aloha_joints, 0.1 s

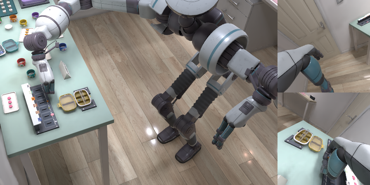R joints 115 61 -81 94 111 -61 -45, 772 -281 835, 2 3 -100, 33 94 3, 0, tips 24 46 133, 27 68 135, 9 55 90. L joints -10 71 92 132 94 -98 24, 421 511 1088, 0 0 -100, -100 0 0, 119, tips 21 14 152, 30 -130 154, 6 -130 154. Torso joints 287. Base. Camera 1146 823 2066, -44 -51 -74, -79 62 4
[-0.182, 1.244, 1.605, 2.309, 1.642, -1.704, 0.415, 1.00, 0.021, 0.014, 0.152, 0.030, -0.130, 0.154, 0.006, -0.130, 0.154, 2.016, 1.061, -1.407, 1.639, 1.937, -1.061, -0.788, 0.00, 0.024, 0.046, 0.133, 0.027, 0.068, 0.135, 0.009, 0.055, 0.090, 0.287, 0.000, 0.000, 0.000]

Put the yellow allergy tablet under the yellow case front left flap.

[-0.184, 1.243, 1.603, 2.308, 1.639, -1.701, 0.414, 1.00, 0.021, 0.014, 0.152, 0.030, -0.130, 0.154, 0.006, -0.130, 0.154, 2.048, 1.069, -1.434, 1.783, 1.844, -0.999, -0.644, 0.00, 0.024, 0.046, 0.133, 0.027, 0.068, 0.135, 0.009, 0.054, 0.090, 0.287, 0.000, 0.000, 0.000]
